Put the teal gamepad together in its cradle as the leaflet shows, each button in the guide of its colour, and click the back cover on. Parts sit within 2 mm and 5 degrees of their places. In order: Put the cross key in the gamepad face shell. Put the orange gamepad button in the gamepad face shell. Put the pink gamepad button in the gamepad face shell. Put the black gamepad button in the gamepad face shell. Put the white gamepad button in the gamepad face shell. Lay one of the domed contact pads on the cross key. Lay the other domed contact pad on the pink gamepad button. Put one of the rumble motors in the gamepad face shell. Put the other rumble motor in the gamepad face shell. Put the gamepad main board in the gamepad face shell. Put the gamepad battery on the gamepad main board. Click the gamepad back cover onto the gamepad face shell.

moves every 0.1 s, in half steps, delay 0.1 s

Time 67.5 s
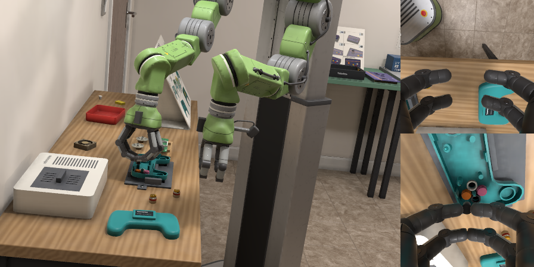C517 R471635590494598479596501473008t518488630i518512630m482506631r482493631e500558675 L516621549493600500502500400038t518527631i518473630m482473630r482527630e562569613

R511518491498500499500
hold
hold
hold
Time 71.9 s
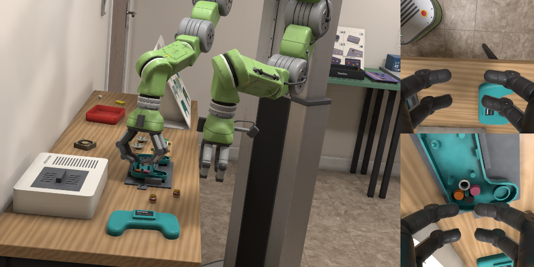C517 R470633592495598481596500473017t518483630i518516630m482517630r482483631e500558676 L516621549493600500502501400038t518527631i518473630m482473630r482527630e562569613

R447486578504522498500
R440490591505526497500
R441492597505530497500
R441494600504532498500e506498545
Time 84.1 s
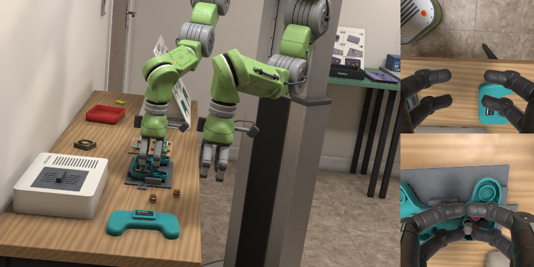C517 R478638599498600500499500400000t518492630i518505630m482512631r482489632e501561672 L516621549493600500502500400038t518527631i518473630m482473630r482527630e562569613

L500496503
R500500503
R500502503 L500498503
hold
R499502502
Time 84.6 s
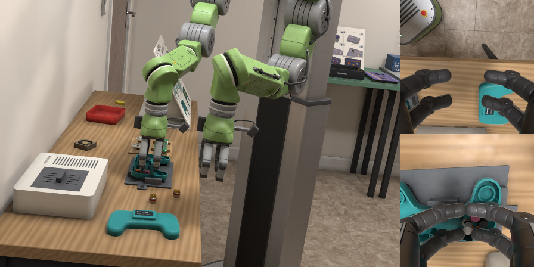C517 R478639599498600500499500400000t518492630i518505630m482512631r482489632e501561671 L516621549493600500502500400038t518527631i518473630m482473630r482527630e562569613

R499502502
R500504503
hold
R502502501
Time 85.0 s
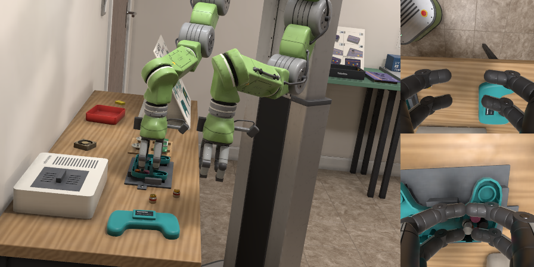C517 R478640599498600500499500400000t518492630i518505630m482512631r482489632e501561671 L516621549493600500502500400038t518527631i518473630m482473630r482527630e562569613

hold
R500500503
hold
hold
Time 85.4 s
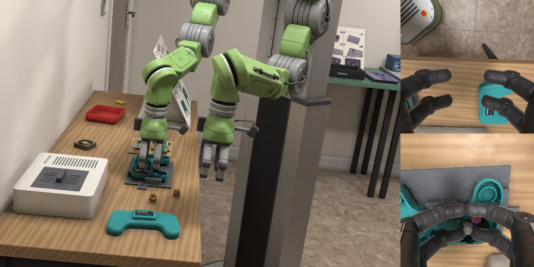C517 R478640599498600500499500400000t518492630i518505630m482512631r482489632e501561671 L516621549493600500502500400038t518527631i518473630m482473630r482527630e562569613

hold
hold
R499500504
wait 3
Rt500500499i500500499m500496498r500504498
Rt500497500i500504500m500499499r500501499
Rt500494500i500508500m500501499r500498499
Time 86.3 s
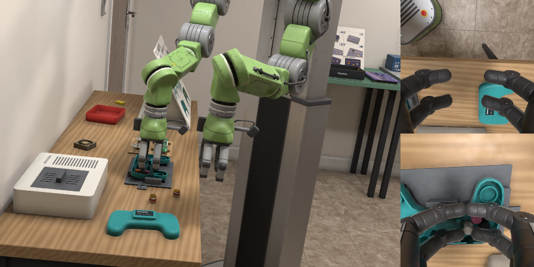C517 R477640599498600500499500400000t518492630i518506630m482512631r482489632e501562671 L516621549493600500502500400038t518527631i518473630m482473630r482527630e562569613

Rt500493500i500509500m500502499r500497499
Rt500495500
hold
Rt500500501i500501500
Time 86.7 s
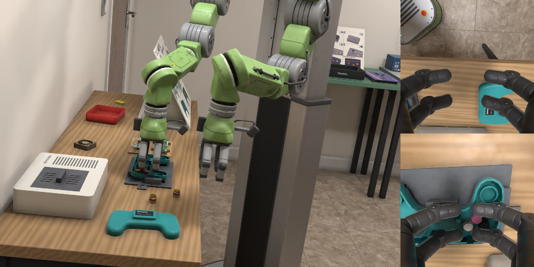C517 R477640599498600500499500400014t518485630i518514630m482514630r482486631e501562671 L516621549493600500502500400038t518527631i518473630m482473630r482527630e562569613

hold
Rt500501500
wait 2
R500492503t500495500i500505500m500506500r500494500
R499482504
R496468507
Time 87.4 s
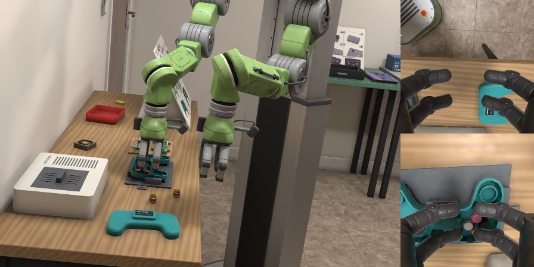C517 R477638599498600500499500400021t518482631i518518630m482518630r482482631e501561672 L516621549493600500502500400038t518527631i518473630m482473630r482527630e562569613

R491458513
R472458526
R451466545
R431474559
